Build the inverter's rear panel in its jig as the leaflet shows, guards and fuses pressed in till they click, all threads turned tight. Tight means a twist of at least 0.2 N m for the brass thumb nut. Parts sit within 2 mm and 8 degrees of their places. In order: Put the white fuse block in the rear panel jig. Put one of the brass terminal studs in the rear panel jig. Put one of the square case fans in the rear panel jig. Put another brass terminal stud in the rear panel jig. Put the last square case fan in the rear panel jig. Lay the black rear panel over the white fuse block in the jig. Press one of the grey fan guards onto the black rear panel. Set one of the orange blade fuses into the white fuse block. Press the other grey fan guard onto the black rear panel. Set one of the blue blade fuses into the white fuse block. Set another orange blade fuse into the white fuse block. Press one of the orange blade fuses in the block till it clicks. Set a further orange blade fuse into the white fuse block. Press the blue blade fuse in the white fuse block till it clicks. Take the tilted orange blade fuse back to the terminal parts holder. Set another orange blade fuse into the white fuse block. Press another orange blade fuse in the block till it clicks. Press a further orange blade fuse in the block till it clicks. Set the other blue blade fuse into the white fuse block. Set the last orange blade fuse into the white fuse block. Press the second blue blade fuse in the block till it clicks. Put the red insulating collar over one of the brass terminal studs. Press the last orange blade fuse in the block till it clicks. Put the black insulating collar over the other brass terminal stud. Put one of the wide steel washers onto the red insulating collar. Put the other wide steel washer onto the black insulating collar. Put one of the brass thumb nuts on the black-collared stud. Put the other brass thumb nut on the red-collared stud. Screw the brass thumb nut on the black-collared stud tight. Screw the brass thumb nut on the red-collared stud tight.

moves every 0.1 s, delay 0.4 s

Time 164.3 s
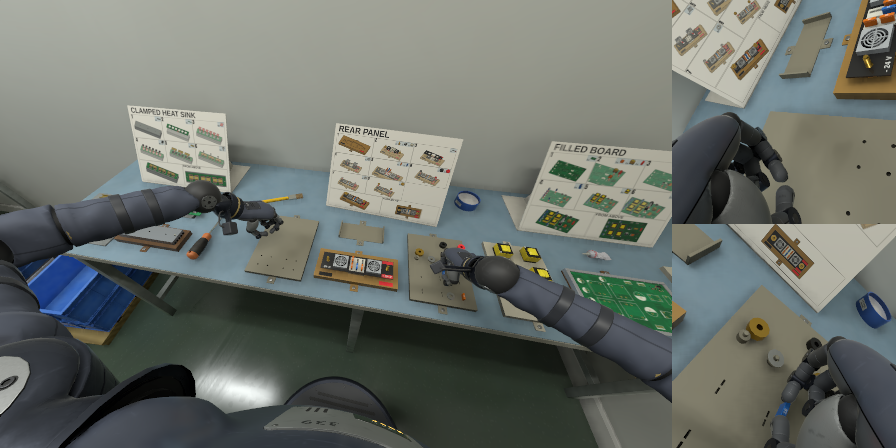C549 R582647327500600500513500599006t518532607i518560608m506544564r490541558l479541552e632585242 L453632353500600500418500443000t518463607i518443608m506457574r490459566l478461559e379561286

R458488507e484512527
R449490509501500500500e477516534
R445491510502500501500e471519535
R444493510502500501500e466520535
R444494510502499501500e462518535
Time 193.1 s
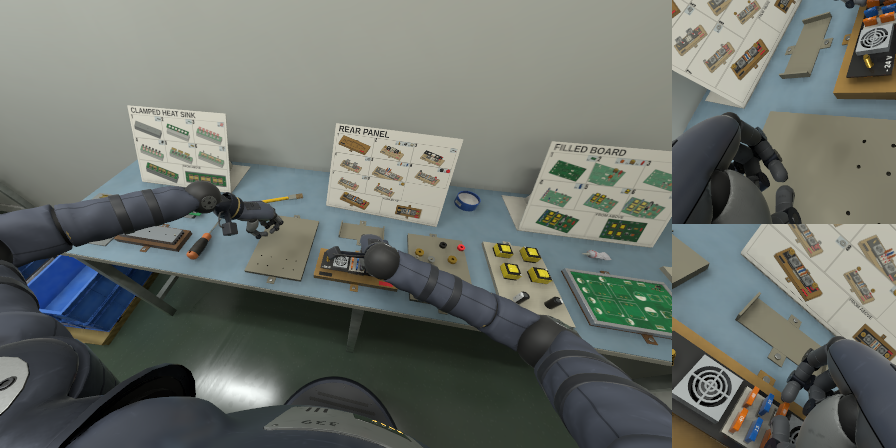C549 R524644337494600507512494599006t518532607i518560608m506545564r490542557l478541552e596607272 L453633353500600500418500443000t518463607i518443608m506457574r490459566l478461559e379561286

R500502500494501501500
R500502502490500501500
R500502502491500501500
R500502501495500501500
R500502500498500500500
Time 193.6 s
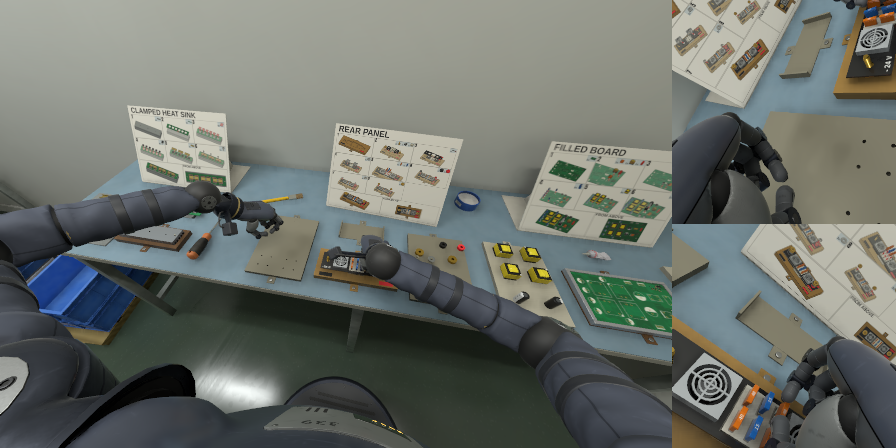C549 R524645337493600504513497599006t518532607i518560608m506545564r490542557l478541552e595607272 L453633353500600500418500443000t518463607i518443608m506457574r490459566l478461559e379561286

hold
hold
R500501500
R500499500t499502499i501495498r500501500
R500499499
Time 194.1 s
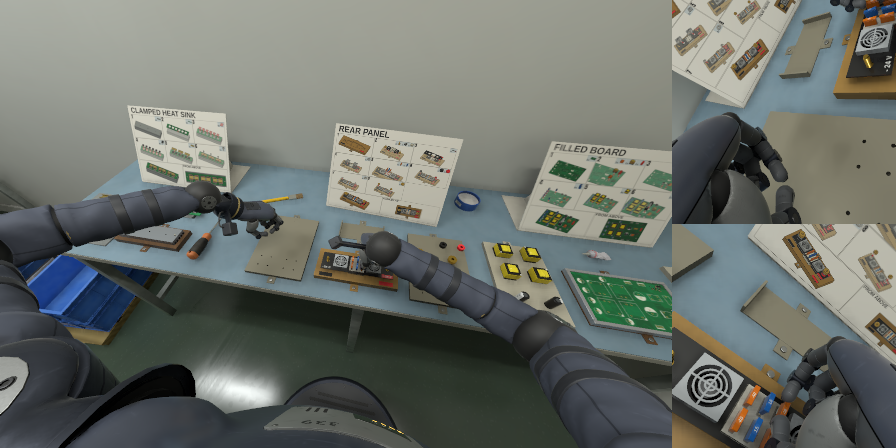C549 R524645338493600495512506599006t518532606i518560608m506545564r490542557l478541552e594606274 L453633353500600500418500443000t518463607i518443608m506457574r490459566l478461559e379561286

hold
R500501499
hold
R500502499
hold
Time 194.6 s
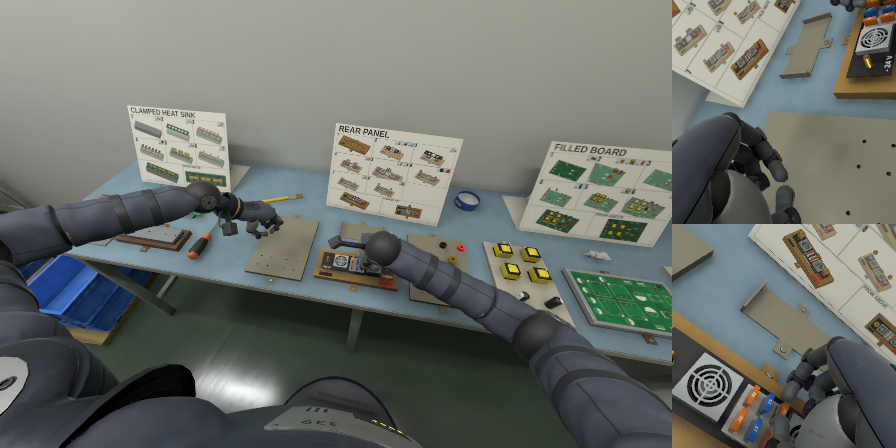C549 R524645337493600495513506599006t518532607i519560608m506545564r490542557l478541552e594606274 L453633353500600500418500443000t518463607i518443608m506457574r490459566l478461559e379561286

R500502500
R500502500
hold
hold
R500502500499500500500t499506497i501493497m500500501
R500503500497500501500t500510495i502490494
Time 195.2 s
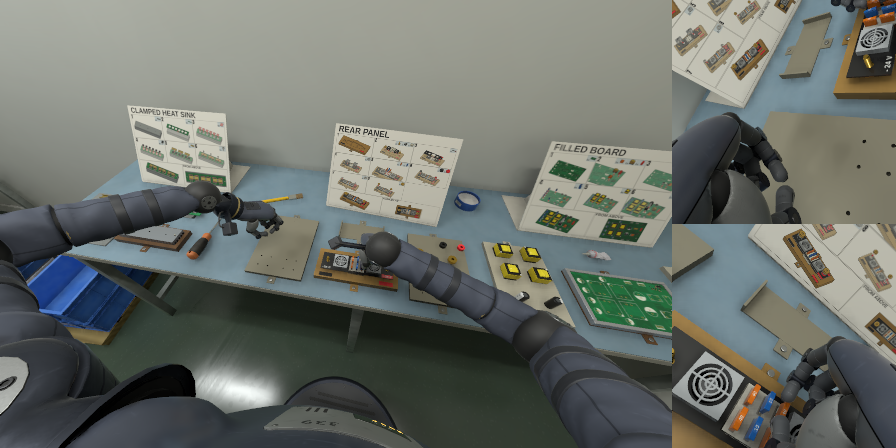C549 R524645338493600495512506599006t518532607i519560608m506545564r490542558l478541552e594606274 L453633353500600500418500443000t518463607i518443608m506457574r490459566l478461559e379561286

R501503500496500501500i502489494m500500499r500501499l500500499
R501504500496500501500
R500505501496500501500
R500507501496500500500r500500499
R501508501497500500500
R502508500498500500500
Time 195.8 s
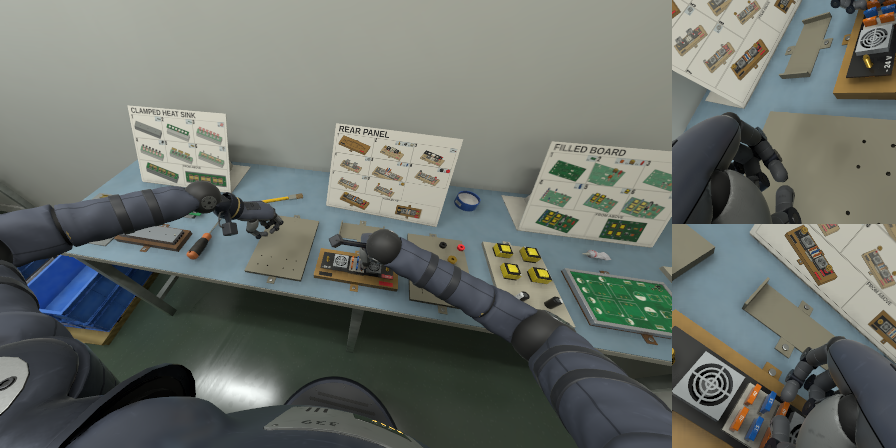C549 R524645338491599491513510599006t518532607i520560607m506545564r490543557l478542552e594606274 L453633353500600500418500443000t518463607i518443608m506457574r490459566l478461559e379561286

R502507500
hold
R502504501t499511494i500491497
R502502501
R502501501
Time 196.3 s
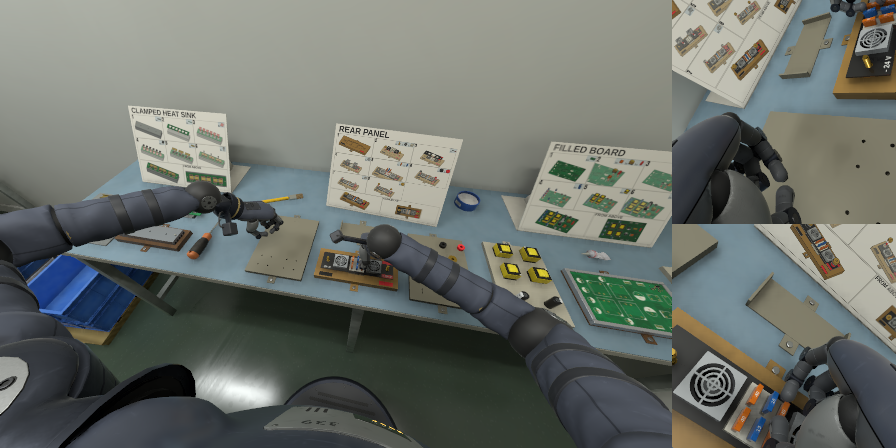C549 R524646338490599487512514598006t519531607i520559606m506545563r490543556l478541551e593606275 L453633353500600500418500443000t518463607i518443608m506457574r490459566l478461559e380561286

hold
hold
hold
Rt500506497i501495498
Rt501500500i500499500
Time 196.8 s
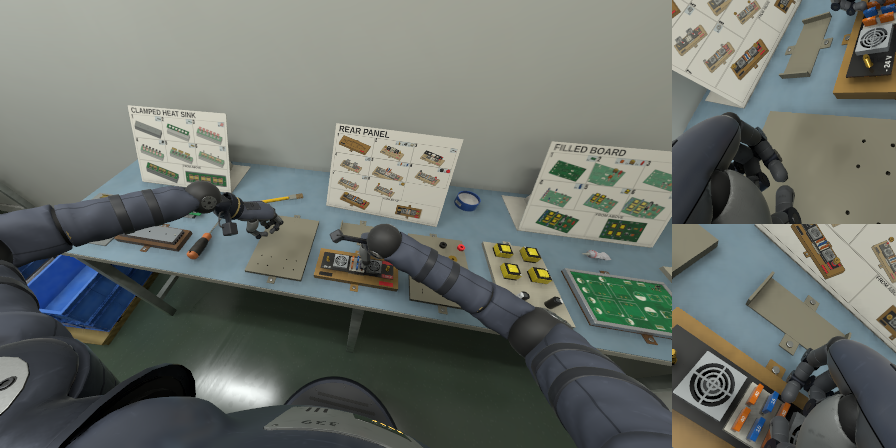C549 R524645338490599487512514598006t518531608i519559607m506545563r490543556l478541551e593605275 L453633353500600500418500443000t518463607i518443608m506457574r490459566l478461559e380561286

Rt500498500i500501500
R501502500t500496501i500503500
Rt499495500i499505500
Rt499495501i499506500m500499503r500499502l500500501
Rt499496500m500500506r500498504l501499504
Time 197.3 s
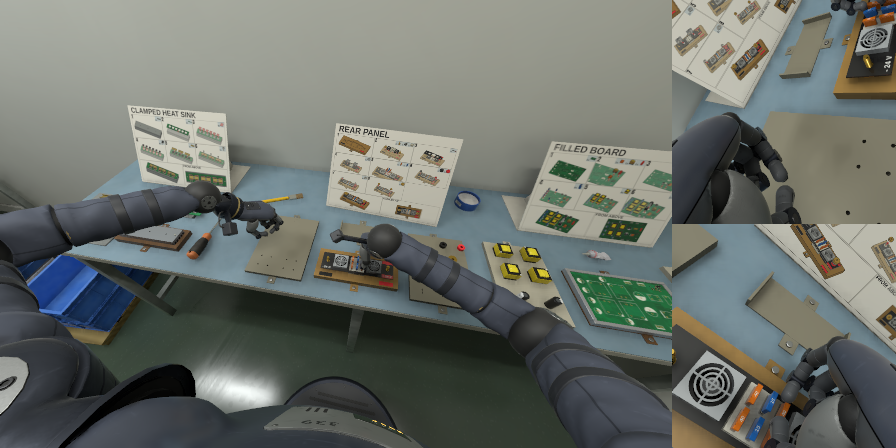C549 R524646338491599487512514598006t519531608i519559607m506545563r490543556l478541551e593605275 L453633353500600500418500443000t518463607i518443608m506457574r490459566l478461559e379561286

Rt499497499m500499507r500499503l500499503
Rt499498499m500500506r500499506l501498505 L506499499500498500500
Rt499500499m500500505 L516497496499494500500
R501495500t500502500r500499505l501499504 L529497493499490501500
R503486501i499501500r500500502 L540499491500486501500
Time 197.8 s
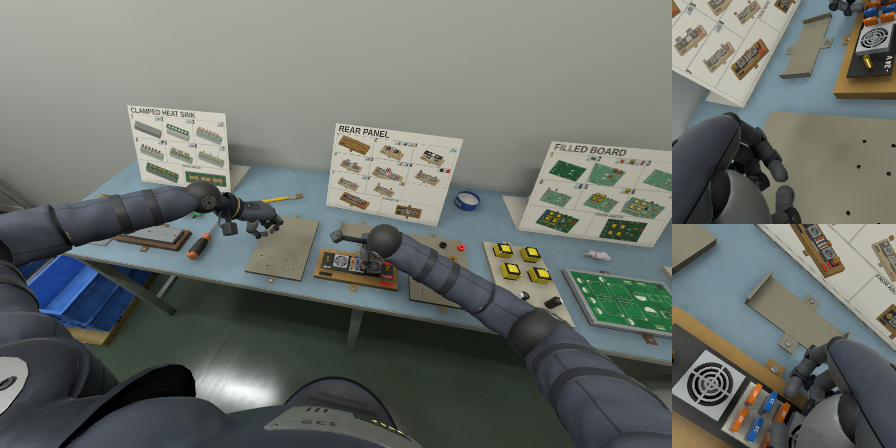C549 R524646337491599486512515598015t518525607i518566607m506544569r490541560l478541554e593605275 L453633353500600500418500443000t518463607i518443608m506457574r490459566l478461559e379561286

R513484503500499499500t500499500i499503500m500500501r500500502 L547501490501483500500
R529490506501499499500t500499500 L549502489500482500500
R542496508502498499500e531489488 L550503489500481500500e531518530
R551499509503498499500e535487484 L551504489501481500500e537520532
R554501510503498498500e534487481 L551505489501481500500
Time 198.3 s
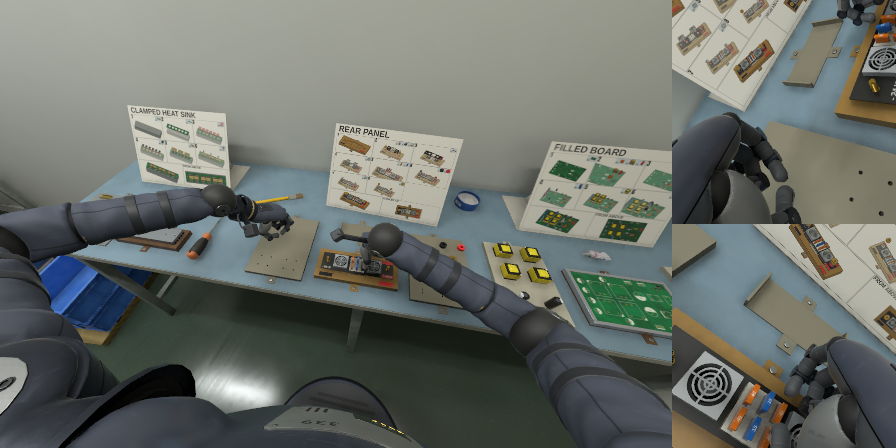C549 R527642338491599487512514598015t517526606i517568607m506544574r490540565l479539559e595604276 L469632349499600500431499428000t518463607i518443608m506457574r490459566l478461559e385564293

R555502510502498498500 L550507488500481500500
R554502510502497499500 L548508489500482500500
R554503510503497499500 L546510490500483500500
R554503510503498498500 L539511491500485500500
R555504510503498498500 L528512493501489500500e537515508
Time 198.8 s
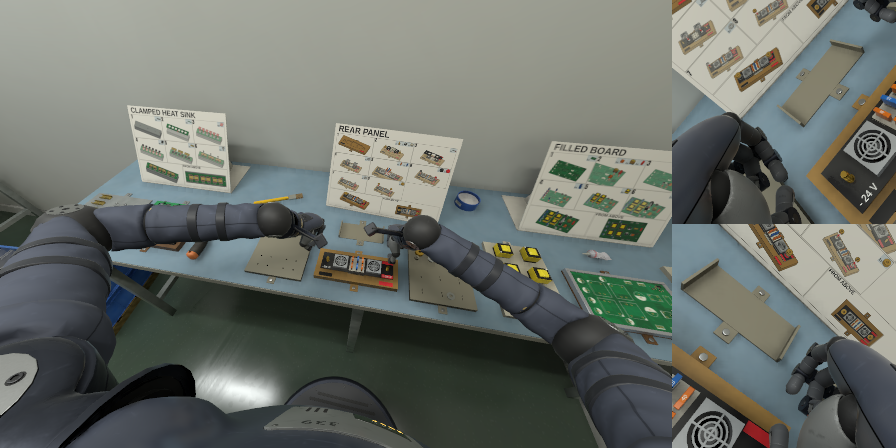C549 R552641343495599491509510599017t517525606i517569607m506544574r490540566l479539559e611598267 L496635343500600500460500408000t518463607i518443608m506457574r490459566l478461559e406576309

R554505510503498499500 L516509496501494500500
R553506510503498499500e516487486 L506504498
R551506510503498498500
R550507509503498498500
R542509507502498499500
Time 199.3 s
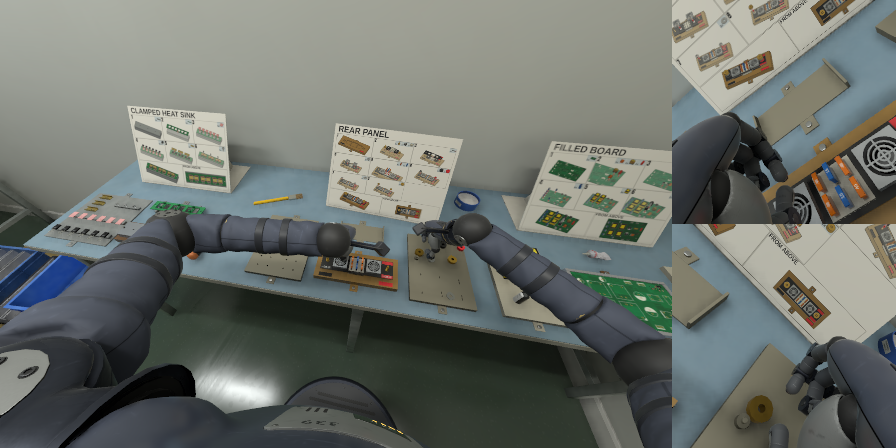C549 R579643348497600495505505600017t517525606i517569607m506544574r490540566l479539559e623592257 L513640339500600500481500402000t518463607i518443608m506457574r490459566l478461559e428586316

R531510505502499499500
R518508504
R507504502
hold
hold
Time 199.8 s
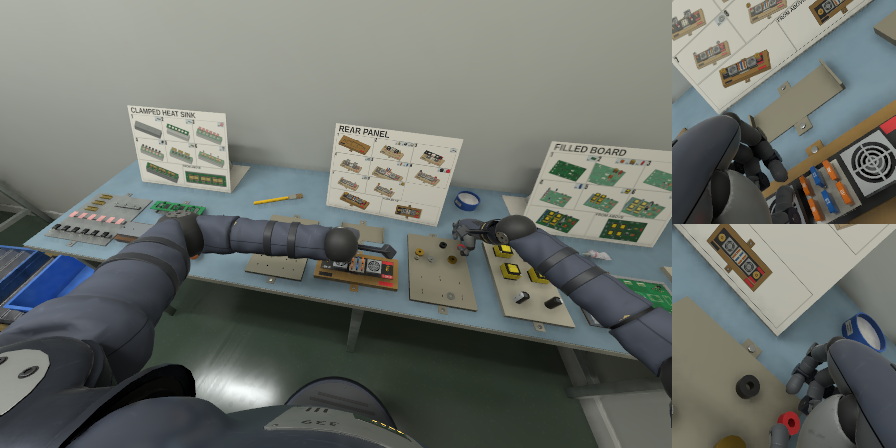C549 R604647353500600499501501600017t517525606i517569607m506544574r490540566l479539559e627588253 L514640339500600500482500402000t518463607i518443608m506457574r490459566l478461559e428586316

hold
R500503499 L511505498
R499507499 L519509497
R500510500 L515510497
R500510500 L506509499
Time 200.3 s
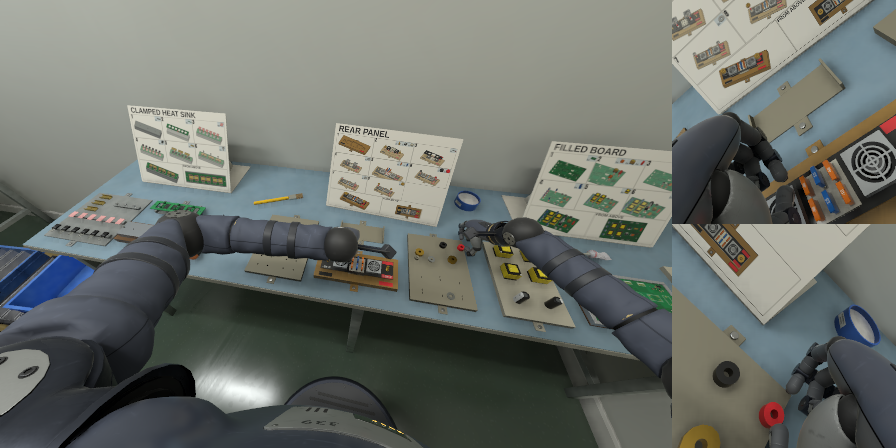C549 R607649354500600500501500600017t517525606i517569607m506544574r490540566l479539559e627588253 L514640339500600500482500402000t518463607i518443608m506457574r490459566l478461559e428586316

R499507500 L500509500
R499504500t500504500i500496500 L499510500
R500502500t500505500 L499512499
R500502501i500495500 L499513500
Ri500495500 L498513500t500502501
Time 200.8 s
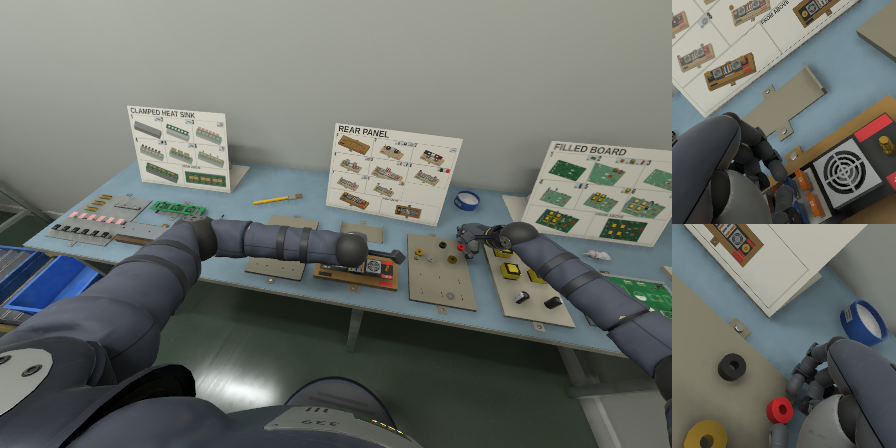C549 R607653354500600500501500600016t517525606i517569607m506544574r490540566l479539559e626590253 L520645338500600501482501402000t518462605i519443608m506457574r490459566l478461559e434589316

L498509500t500499500i500502500m500500498r500500498l501500499
Ri500500501 L497503500m500500497r500500497l501500497
Rt500499499i500499499m500500499r500500499 L498496500m500500497
Rt501501498i501497498m500500497r500500497l500500498 L499491500m500500497r500500497l501500497e499493504
Rl501500497 L501489499t500502502i500497502m500500502r500500502l500500502
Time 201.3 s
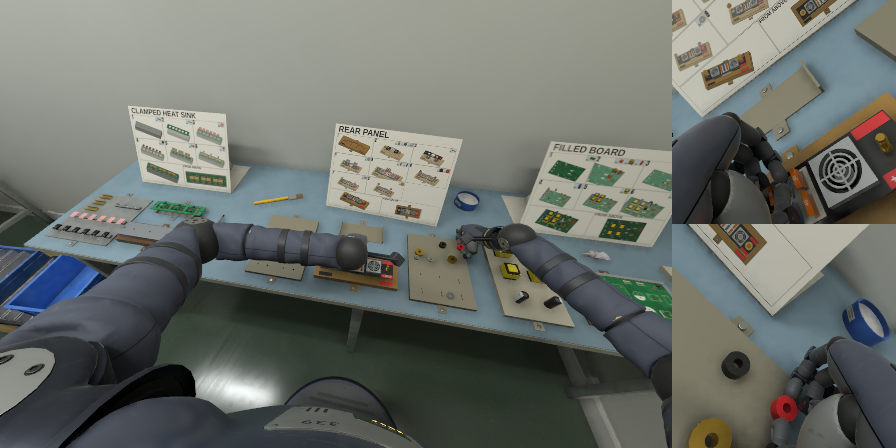C549 R607653354500600500501500600009t517530606i518563608m506544574r490540566l479539559e626590254 L520646339501600501482501402000t518462604i519445606m506457573r490459566l479461559e434590315

Rt501503499i501496499m500500497r500500497 L506493497r500500502l500500502
Rt500503500m500500497r500500497l501501497 L512498496
R500498500m500500497r500500497 L510503497i499499500m500500502r500500502l500500502
R500495500i500496499m500500497r500500497l500500498 L504506499
R500488500m500500497r500501497l500500498 L500509500r500500501
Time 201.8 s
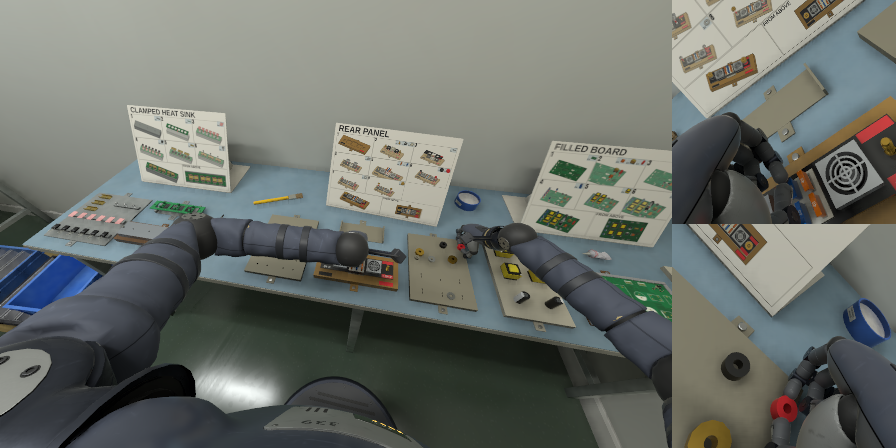C549 R607653354500600500501500600008t518530605i518562607m506544571r490540563l479539556e626590253 L521642337500600500482500402000t518463606i519444608m506457573r490460565l479461558e435588316

R500483500m500500497l500501498 L499510500
R500488500 L499512499
L499514498t500499500i500500501
Ri501495498m500501499r500501499 Lt500497499i500503500m500500497r500500497l501500497
R500501501
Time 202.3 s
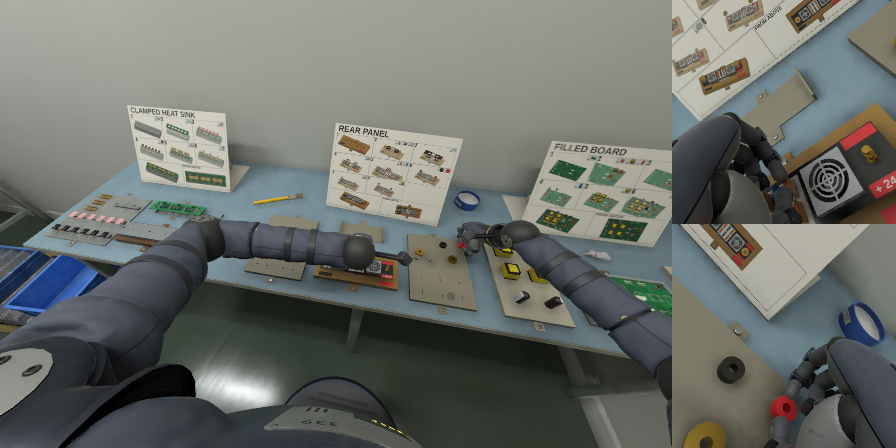C549 R607649354500600500501500600007t518531606i518562608m506544566r490541559l479540553e627588253 L523645338500600501482501402000t518463606i519443606m506457574r490460566l478461560e438590316

L498502499m500500497r500500497
L498495499m500500497r500500497l500500498
L499491499m500500497l500500498
L498489500t500503502i499497502m500500502r500500502l500500502e498492503
L489489502m500499504r500500504l500500502e489490503
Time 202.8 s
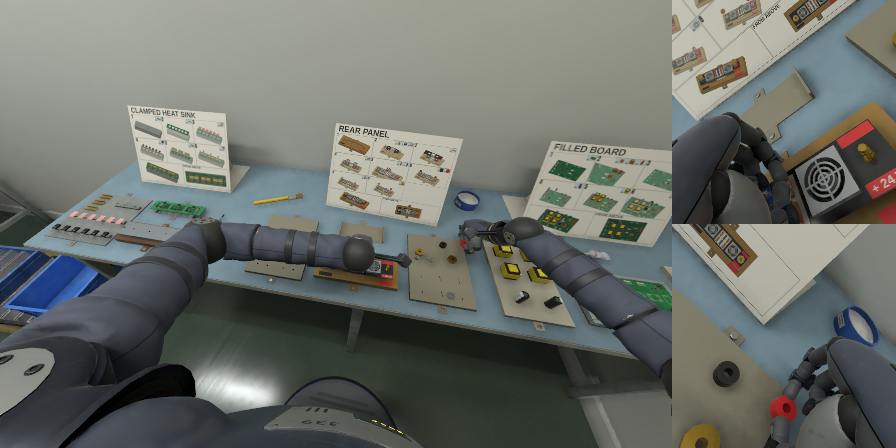C549 R607648354500600500501500600008t518531606i518562608m506545564r490542558l479541552e627588253 L523646337500600501482501402000t518460604i519446605m507457571r490460563l479461557e438591316

L480490504i500498501r500499503
L477494505m500500502r500500502l500500502
L482496504
L490498502m500501501
hold
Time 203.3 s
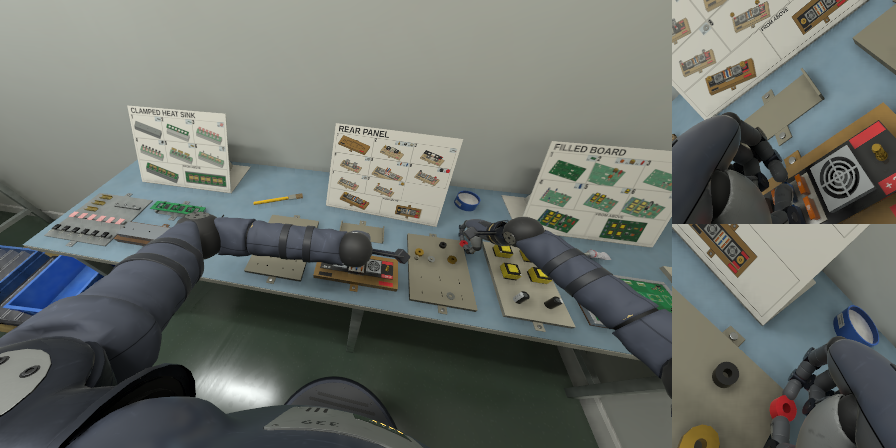C549 R607648354500600500501500600008t518531606i518562608m506545564r490542558l479541552e627588253 L519641338500600500482500402000t517462606i518443608m507456573r490460565l478461558e433587316

hold
hold
R490494496 L490495502500503500500
R478489492 L479489505500507500500
R464488487 L467486508500512500500e458479492
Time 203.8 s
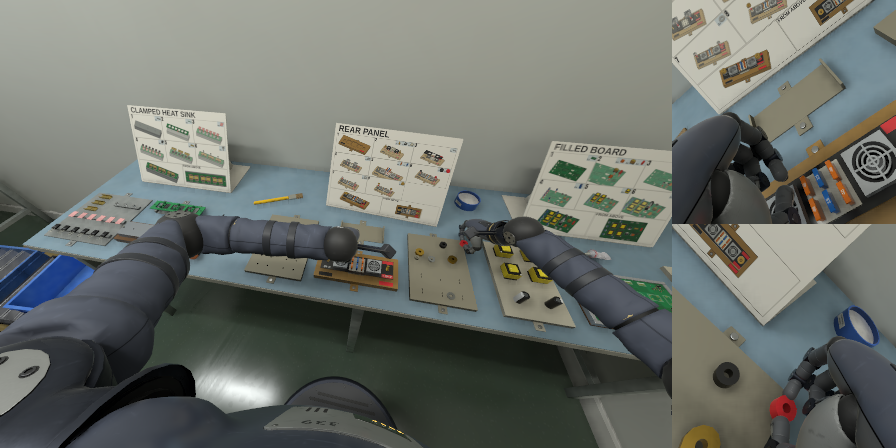C549 R607648354500600500501500600008t518531606i518562608m506545564r490542558l479541552e627588253 L514640339500600500482500402000t517463606i519443608m507457574r490460566l478461559e428586315

R454490484 L458488509499516500500e448475486
R448492482 L452491510499518500500e445474479
R446494482 L450493511500518500500e445474473
R446495482 L450493512500518499500e451474470
R446495481e488511511 L450494511500518499500e457475469
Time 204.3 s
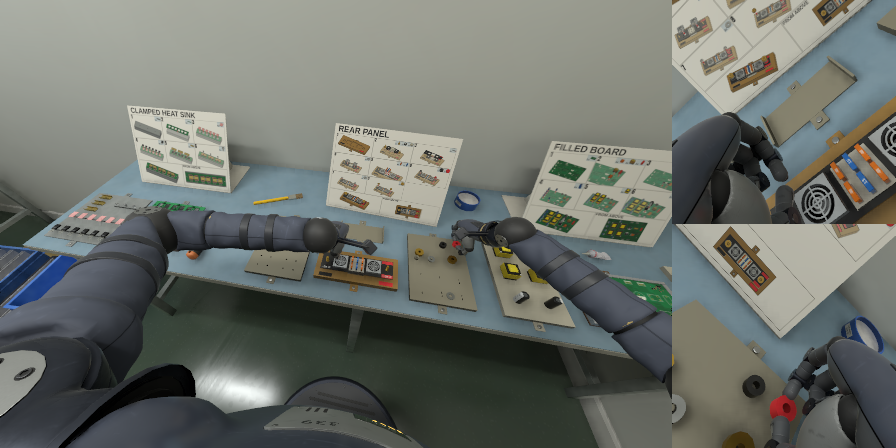C549 R591643348500600500501500600008t518531606i518562608m506545564r490542558l479541552e627589252 L499635342499600500463500407000t517463606i519443608m507457574r490460566l478461559e412578312

R447496481 L450496511500519500500
R447497482t499501500i501495497 L451497511500519500500
R448500482 L453498511500518500500
R453501484 L456499511500516500500
R465505487 L465501508500513500500
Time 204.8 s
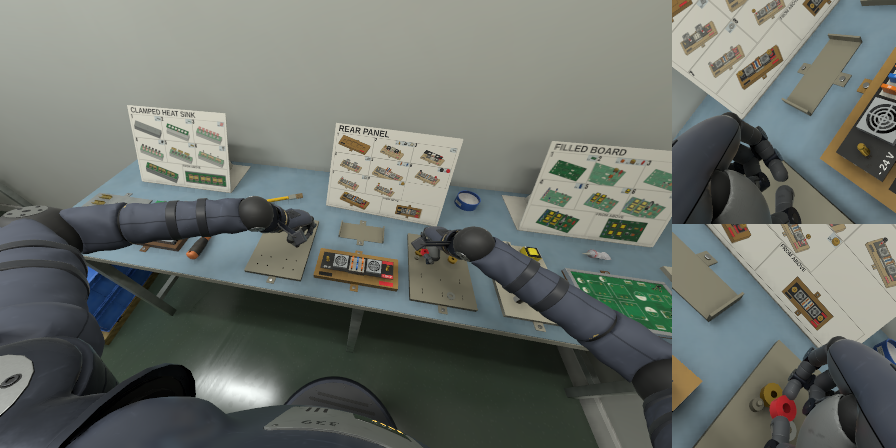C549 R565640339500600501501499600008t518531606i518562608m506545564r490542558l479541552e621595256 L475632348500600500437500423000t517463606i519443608m507457574r490460566l478461559e388565297

R477507492 L475503505500510500500
R489506496 L488503502
L497501501
hold
hold
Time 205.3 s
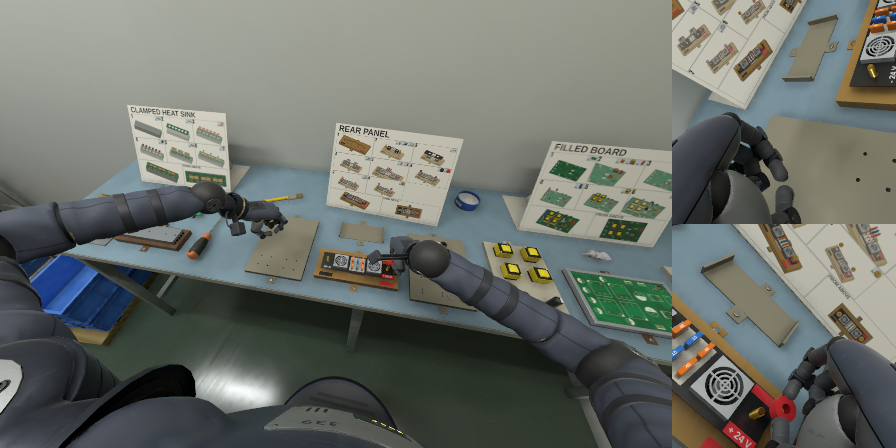C549 R544642332500600500501500600008t518530607i518562608m506545564r490542558l479541552e611603262 L454632352500600500419500442000t517463606i519443608m507457574r490460566l478461559e380560287

hold
R500500500
hold
hold
Lt500501501i499499502m499500501
Lt500508509i498489512m499501509
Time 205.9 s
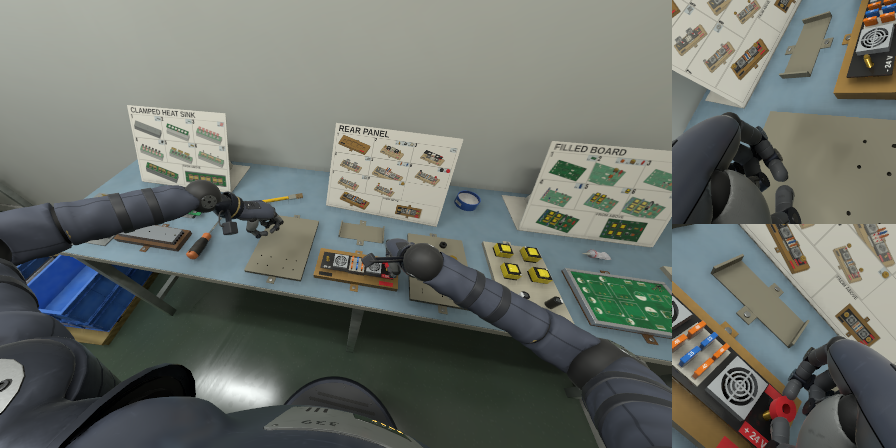C549 R543643331500600500501500600008t518530607i518562608m506545564r490542558l479541552e610604262 L453632353500600500418500443000t517463606i519443608m507457574r490460566l478461559e379560286

Lt500524517i499472518m498489532
Lt500537516i504459513m498460547
Lt499536508i504467504m500440538
Lt500523501i505484499m502449517
Lt498513498i503493498
Lm501491499
Li501497499
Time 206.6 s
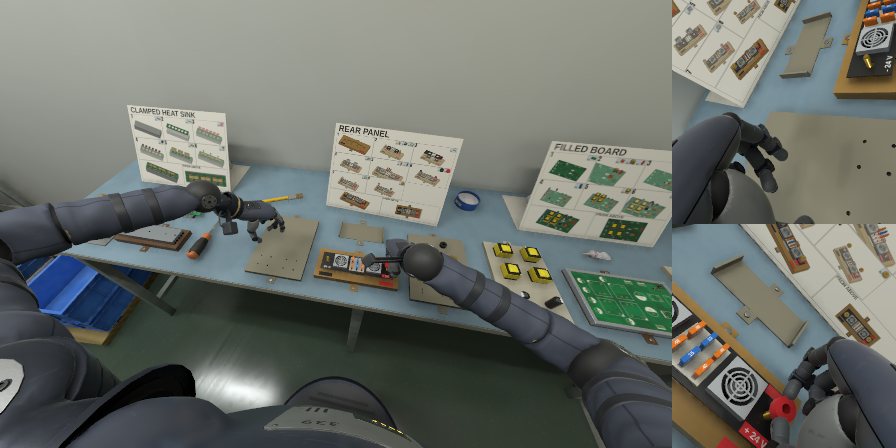C549 R543643331500600500501500600008t518530607i518562608m506545564r490542558l479541552e610604262 L453632353500600500418500443084t517504625i521399626m505410626r490460566l478461559e380560286

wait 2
R500501500
R500503500
R500504500
R500505500
R500506500
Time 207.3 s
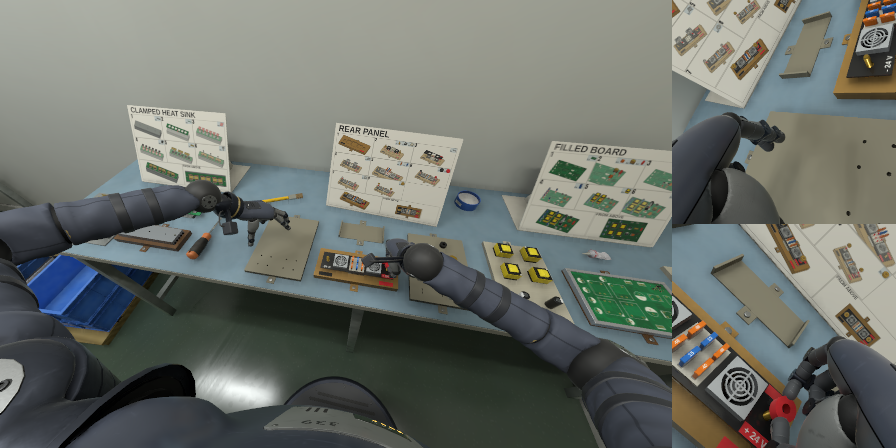C549 R543643331500600500501500600008t518530607i518562608m506545564r490542558l479541552e610604262 L453632353500600500418500443096t515512623i523394624m506394625r490460566l478461559e380560286

R500506500
R500507500
R500507500
R500506500
Re502498500
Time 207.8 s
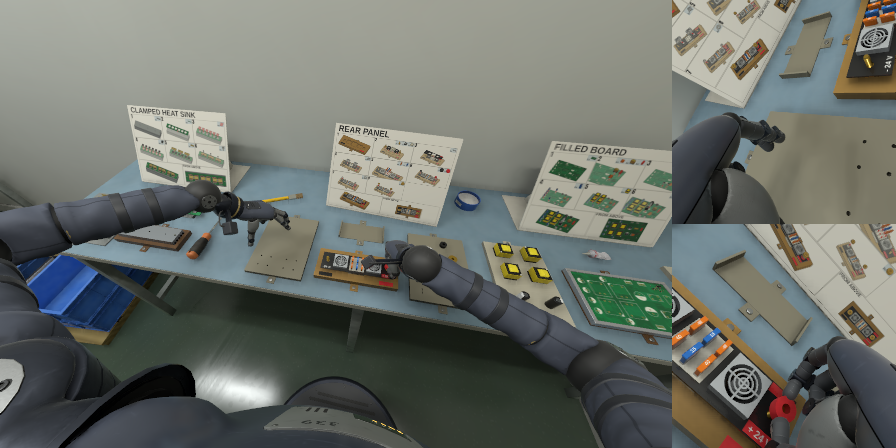C549 R543645331500600500501500600008t518530607i518562608m506545564r490542558l479541552e609605261 L453632353500600500418500443096t515512623i523394624m506394625r490460566l478461559e380560286

R500501499
R500500500
hold
R500500500
Rt499501499i500498499
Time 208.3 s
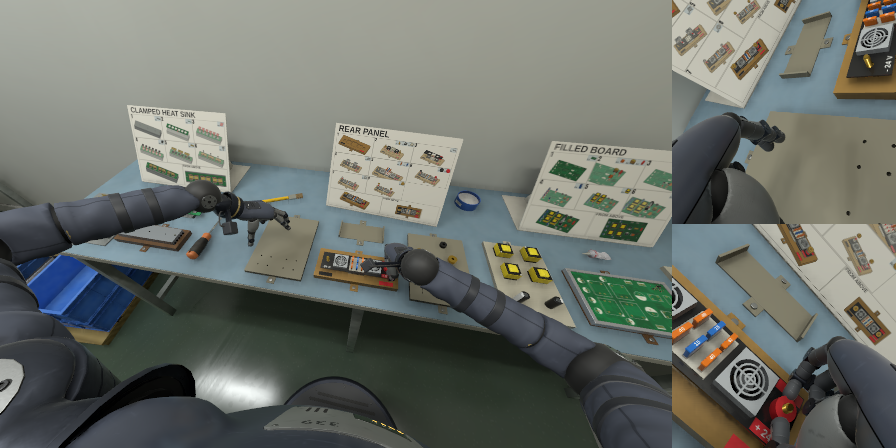C549 R543648331500600500501500600008t518530607i518562608m506545564r490542558l479541552e610605261 L453632353500600500418500443096t515512623i523394624m506394625r490460566l478461559e380560286

Rt500499500i500499500
Rt500498500i500501500
Rt500497500i500503500
Rt500496500i500504499
Rt499496500i499505500m500499502r500500502l500500502
Rm500499505r500500503l500498503
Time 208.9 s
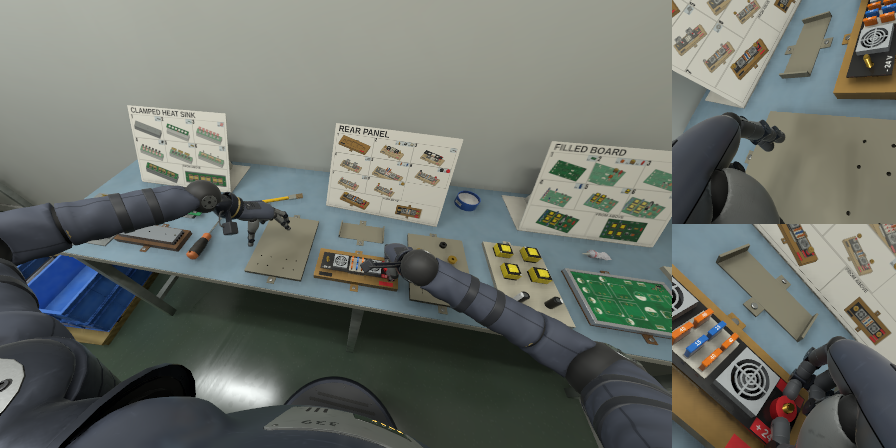C549 R543648331500600500501500600009t518529607i518563608m506545564r490542558l479541552e609605261 L453632353500600500418500443096t515512623i523394624m506394625r490460566l478461559e380560286

Rm500499507r500499504
R500495500i500501500m500500506r499500504l501498503
R500486500m500500504l500500502
R508483504500501500500m500500503r500500502l500500502
R521488510500504500500r500500502l500500502
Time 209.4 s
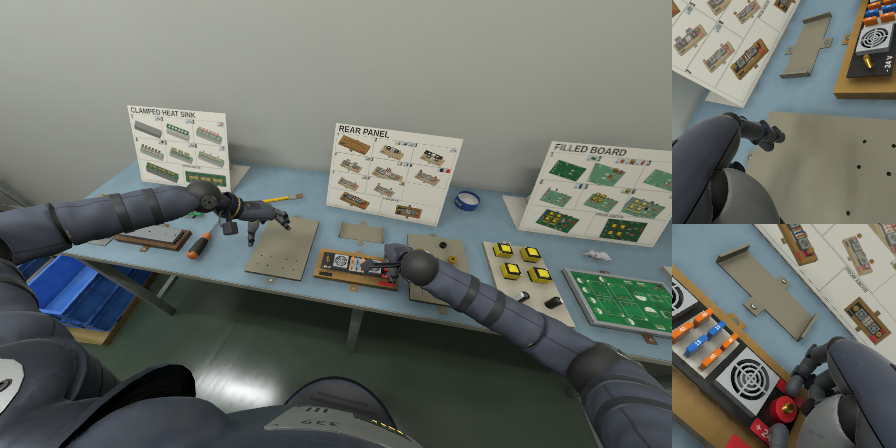C549 R543648331500600500501500600016t517525607i517568608m506544568r490542560l479539555e609605261 L453632353500600500418500443096t515512623i523394624m506394625r490460566l478461559e380560286

R535494517500506500500
R543498521500508500500r500499501
R547501523500509500500r500499501l500501501e515488494
R548502523500510500500e513488496
R548503524500510500500r500499501e510490496
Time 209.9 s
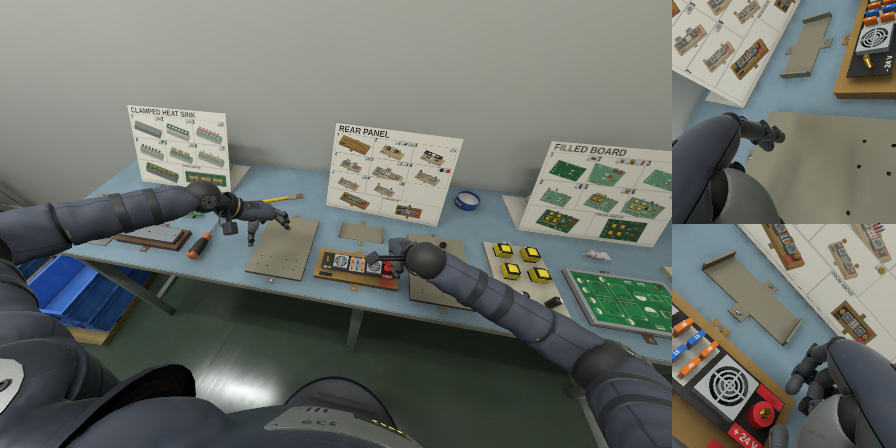C549 R551642335500600500506500600017t517524607i517569608m506543574r490542564l479538559e613602261 L453632353500600500418500443096t515512623i523394624m506394625r490460566l478461559e380560286

R548505523500510500500e507493497
R546506522501509500500e505494499
R543507521501508500500
R536508518501507500500
R526510512500506500500
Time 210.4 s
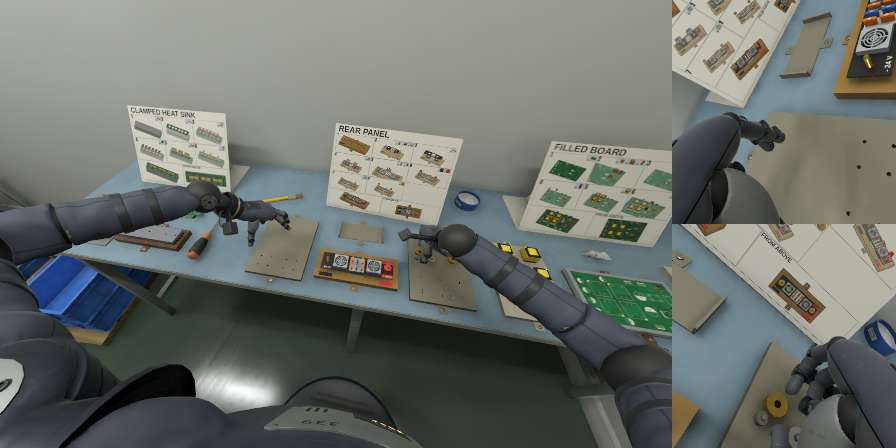C549 R574644347500600499522501598017t517524607i517569608m506543574r490540566l478539559e619596259 L453633353500600500418500443096t515512623i523394624m506394625r490460566l478461559e380560286

R515509507
hold
hold
hold
hold
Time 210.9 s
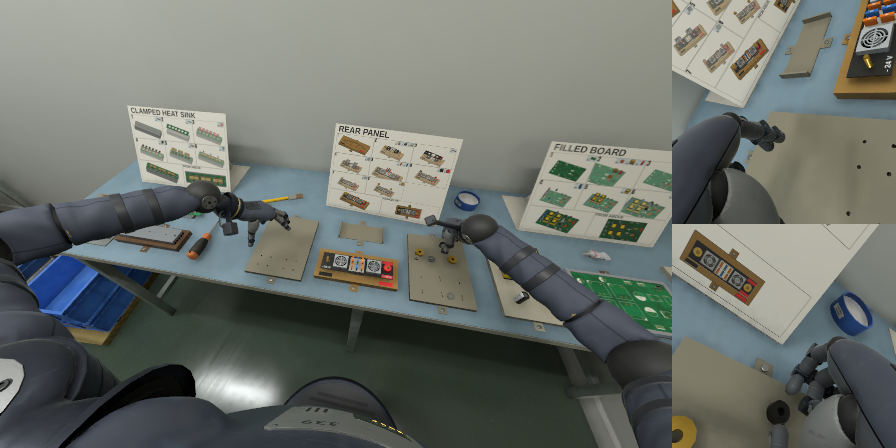C549 R592648356499600500534501594017t517524607i517569608m506543574r490540566l478539560e619595259 L453633353500600500418500443096t515512623i523394624m506394625r490460566l478461559e379560286

R501503500
R501507500
R500509499500501500500
R499509499
R499508500
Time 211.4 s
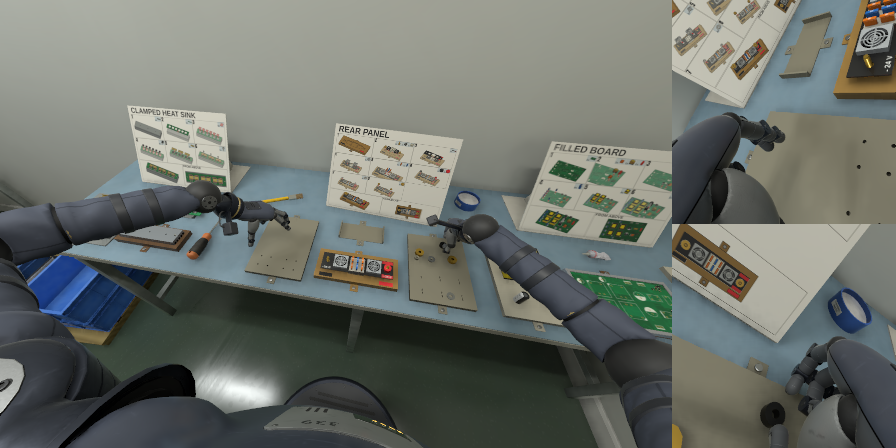C549 R593649356500600500534500594017t517524607i517569608m506543574r490540566l478539560e619596259 L453633353500600500418500443096t515512623i523394624m506394625r490460566l478461559e380560286

R500506500
R500503500
hold
hold
Rt501505500i501496500
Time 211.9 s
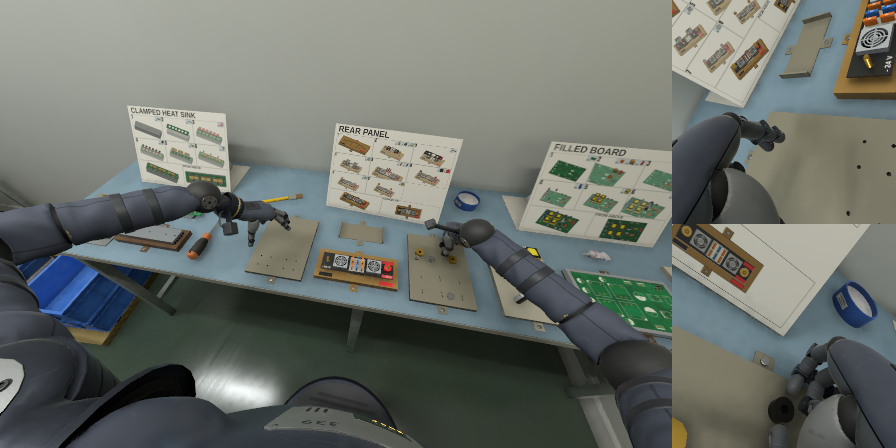C549 R593653356500600500535500594017t517524607i517569608m506543574r490540566l478539560e618597259 L453633353500600500418500443096t515512623i523394624m506394625r490460566l478461559e380560286

Ri501495500
Ri501495500
Rt500502500i500495500
Ri500495500
Rt500498499i500499499
Rt500501498i500498498m500500498r500501498l501500499
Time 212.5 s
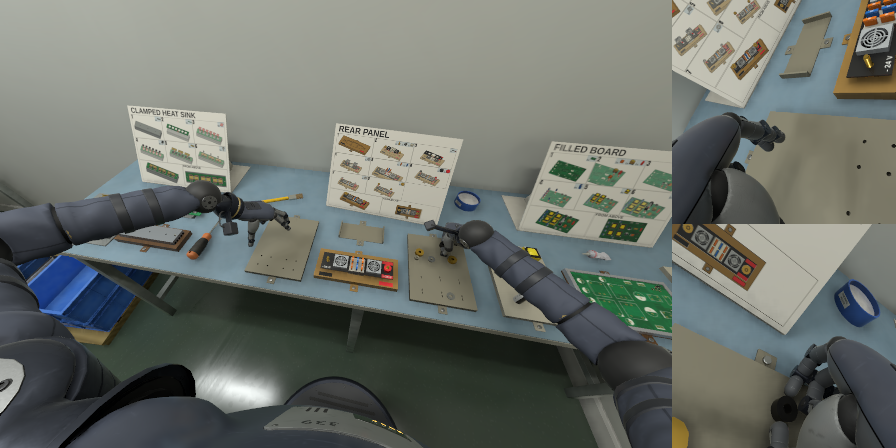C549 R593654356500600500535500594011t517528607i518565608m506543574r490540566l478539560e618597259 L453633353500600500418500443096t515512623i523394624m506394625r490460566l478461559e380560286

Rt500503498m500500497r500500497l501500497
Rt501504499i501497499m500500497r500500497
R500497500i501496499m500500497r500500497l501500497
R500494500m500500497r500500497
R500488500t500503499m500500497r500500497l500500498
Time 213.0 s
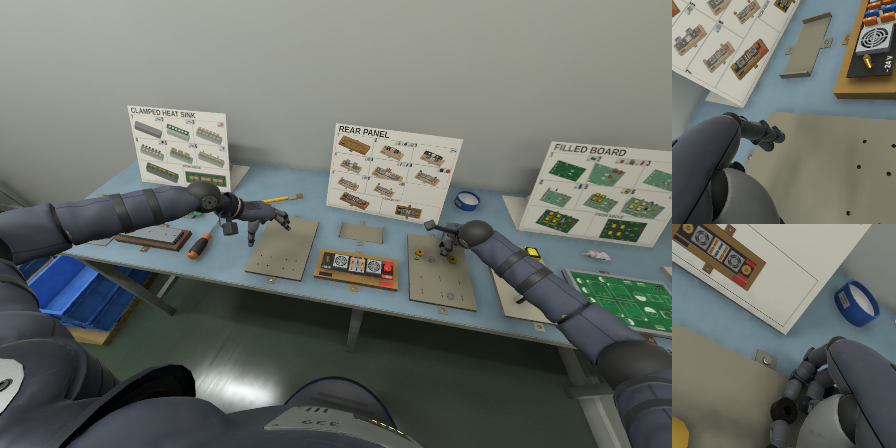C549 R593654356500600500535500594008t517529606i518562607m507544572r490540564l479539558e618597259 L453633353500600500418500443096t515512623i523394624m506394625r490460566l478461559e380560286

R500484500i500495499m500500497r500500497l500500498
R500488500
R501495500m500500497r500501498l500501498
hold
hold
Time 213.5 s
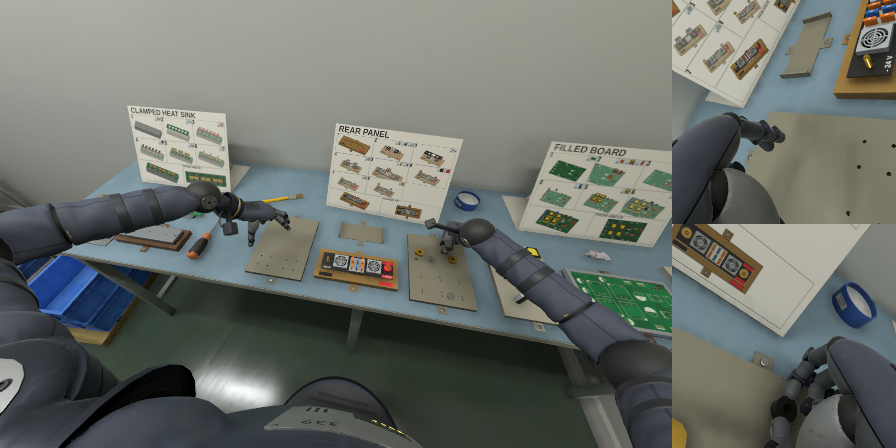C549 R593650356500600500535500594007t518530606i518562608m507544568r490540560l479539555e619596259 L453633353500600500418500443096t515512623i523394624m506394625r490460566l478461559e380560286

R490496498500499500500m500501499r500502499l500501499
R479492496500497500500
R466491494500496500500e495501507
R457492493500496500500e492503509
R451493492500495500500
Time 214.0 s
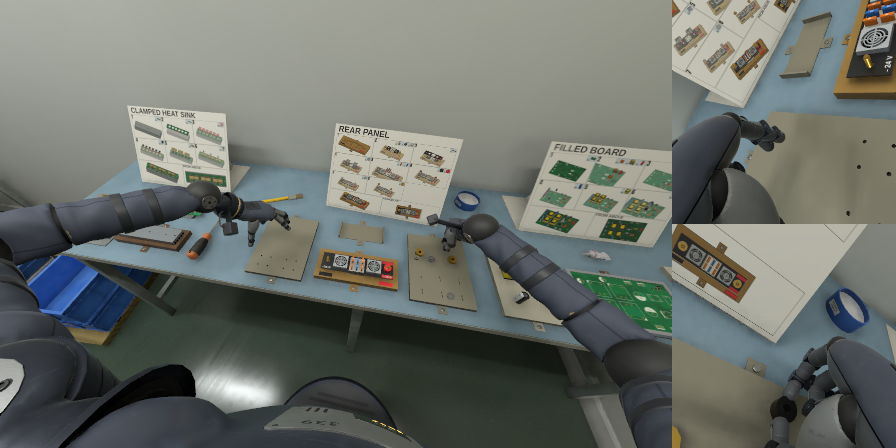C549 R593648356500600500535500594007t518530607i518562608m507544565r490541558l478541553e619596259 L453633353500600500418500443096t515512623i523394624m506394625r490460566l478461559e380560286

R449494491500494500500
R448495490500494500500
R448496490500495500500
R448496491499495500500e478507516
R448497491499494500500e476506517
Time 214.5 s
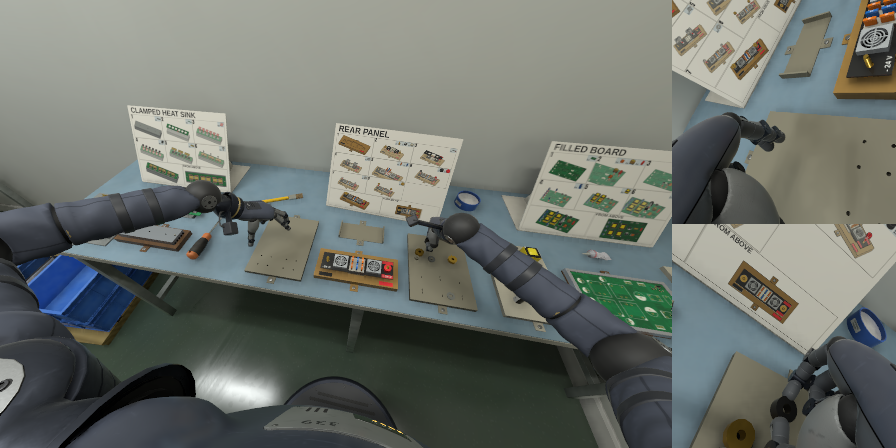C549 R569643352500600500526500597008t518530607i518562608m507545564r490542557l478541552e613598264 L453632353500600500418500443096t515512623i523394624m506394625r490460566l478461559e380560286

R448496491500494500500e474506516
R448497491500495500500e472507515
R449498491500495500500e470507515
R449499491500494500500e468506514
R448499491500494500500e466505513 L500500500
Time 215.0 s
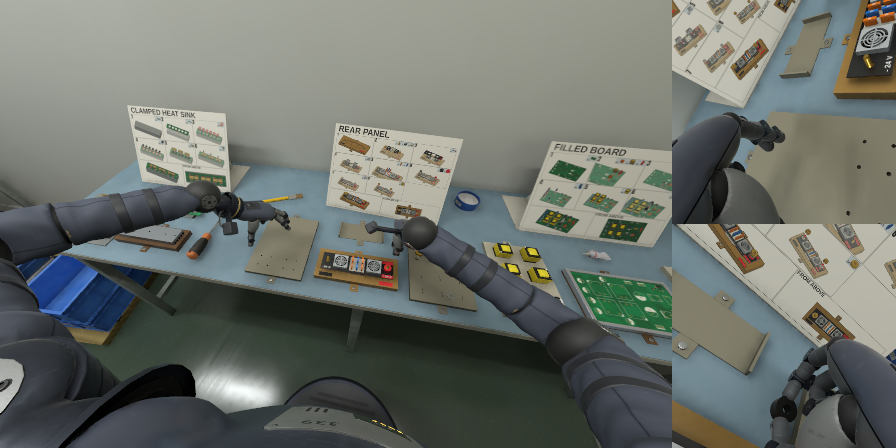C549 R544642347500600500517500599008t518530607i518562608m507545564r490542557l478541552e601603272 L453632353500600500418500443096t515512623i523394624m506394625r490460566l478461559e380560286

R449499491500495500500e465504513
R451500491500495500500e466503511
R456501492500495500500e469502508
R467504494500496501500e476502504
R479507496
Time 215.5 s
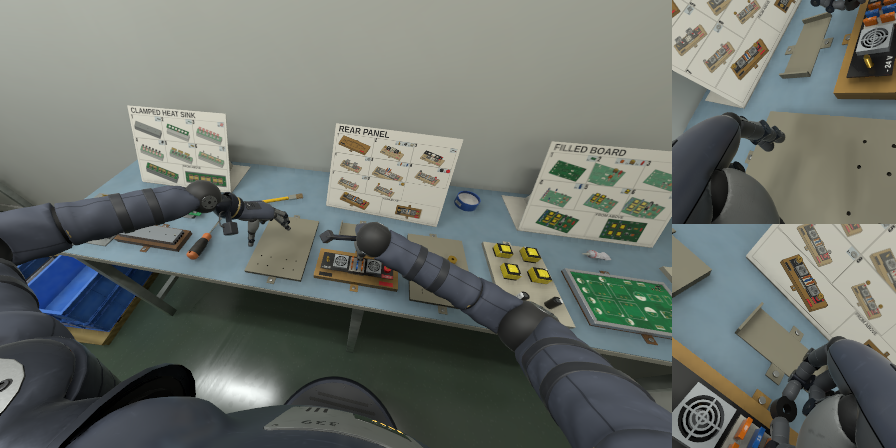C549 R516641343500600500507500600008t518530607i518562608m507545564r490542557l478541552e583606280 L453633353500600500418500443096t515512623i523394624m506394625r490460566l478461559e380560286

R491505498
R498502499
R500500500500499500500
hold
hold
